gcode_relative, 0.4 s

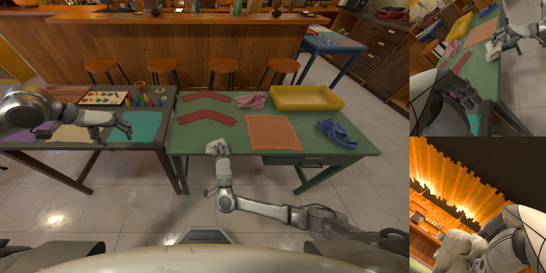R 510 -61 851, 94 5 -34, 34 2 94, 15, tips 17 43 134, 26 70 137, 6 79 134, -12 69 131. L 461 343 1000, 0 0 -100, -50 87 0, 69, tips 12 -8 134, 25 -94 135, 7 -93 135, -11 -94 131. Base. Head 0 50. Camera 130 2 1415, 64 0 -77, 0 -100 0

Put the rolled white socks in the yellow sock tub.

T1 G91 G1 X16.4 Y-19.6 Z52.6 A-0.6 B12.5 C0.0 S0.4
T1 M100 (thumb) -0.4 0.9 -0.2
T2 G91 G1 X0.0 Y0.0 Z0.0 A0.0 B0.0 C0.0 S69.3
